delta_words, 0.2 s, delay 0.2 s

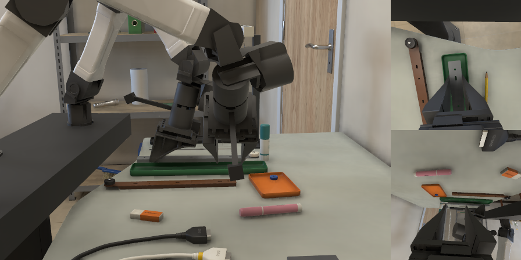R 57 257 798, 4 70 71, -100 -1 7, 42. L -111 339 1082, -27 96 -1, 0 1 100, 26. Camera 382, -1 25 97, 100 2 0

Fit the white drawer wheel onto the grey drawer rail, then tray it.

R tipaway 0 close 1 L right 2 down 7 tipaway 0 close 5
